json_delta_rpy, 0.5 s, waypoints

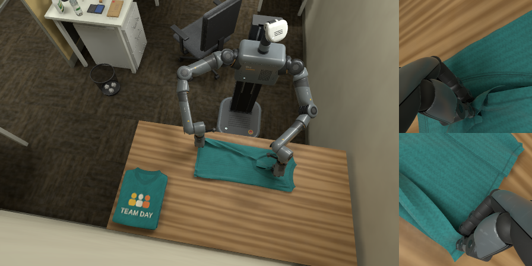R 529 -295 41, -53 1 -85, 85 0 -53, 0, tips 16 37 124, 24 52 125, 6 54 126, -13 48 121. L 662 196 46, -34 -6 -94, -92 -18 35, 0, tips 16 -38 125, 24 -51 125, 6 -51 126, -13 -47 121. Base. Camera 1157 -209 1557, -41 -7 -91, -16 99 0

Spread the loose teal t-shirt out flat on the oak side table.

{"right": {"position": {"x": 22.5, "y": 0.4, "z": -0.7}, "rotation": {"roll": 0.2, "pitch": 5.7, "yaw": 0.0}, "thumb": {"thumb_x": 5.7, "thumb_y": 35.0, "thumb_z": -17.3}, "index": {"index_x": -2.0, "index_y": -23.3, "index_z": -11.1}, "middle": {"middle_x": 0.0, "middle_y": -13.2, "middle_z": -6.6}, "ring": {"ring_x": -0.5, "ring_y": 0.7, "ring_z": 0.0}}, "left": {"position": {"x": 3.1, "y": 0.7, "z": -2.9}, "rotation": {"roll": -0.2, "pitch": 1.4, "yaw": 0.0}, "thumb": {"thumb_x": 6.5, "thumb_y": -37.5, "thumb_z": -18.7}, "index": {"index_x": -2.0, "index_y": 21.0, "index_z": -10.1}, "middle": {"middle_x": 0.0, "middle_y": 14.0, "middle_z": -7.4}, "ring": {"ring_x": -0.5, "ring_y": 0.1, "ring_z": 0.0}}}
